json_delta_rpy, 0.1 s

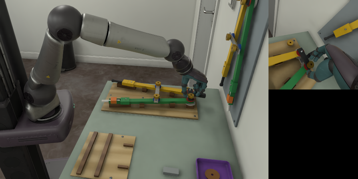R 649 -40 69, -2 -2 -100, 97 25 -2, 34, tips 15 22 124, 24 71 125, 6 72 125, -10 40 66, -21 39 59. Base. Camera 334 -785 593, 9 83 -54, 99 -12 -1

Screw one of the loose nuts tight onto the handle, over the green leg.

{"arm": {"position": {"x": -0.3, "y": -0.3, "z": -1.5}, "rotation": {"roll": -0.2, "pitch": -0.1, "yaw": 11.9}}}
